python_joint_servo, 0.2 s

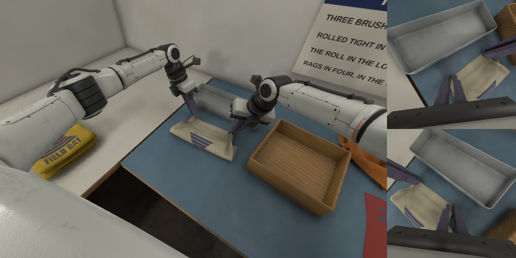R joints 84 -3 -105 46 101 -55 27, 605 82 26, 17 31 -93, 37 -90 -23, 12. L joints 70 31 -66 45 88 -80 -21, 624 251 26, 6 -36 -93, -51 -81 28, 12. Torso joints 375. Base. Head 25 48. Camera 141 34 522, 61 28 -74, 42 -91 0
right.servo_j([1.464, -0.051, -1.829, 0.808, 1.761, -0.960, 0.466])
right.gripper.move(0.012)
left.servo_j([1.216, 0.535, -1.150, 0.787, 1.544, -1.389, -0.372])
left.gripper.move(0.012)
torso.move(0.375)
base.move(0.000, 0.000, 0.000)
head.move(0.438, 0.838)

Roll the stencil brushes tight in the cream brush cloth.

right.servo_j([1.466, -0.050, -1.827, 0.811, 1.761, -0.961, 0.468])
right.gripper.move(0.013)
left.servo_j([1.216, 0.535, -1.150, 0.788, 1.546, -1.391, -0.372])
left.gripper.move(0.013)
head.move(0.441, 0.837)
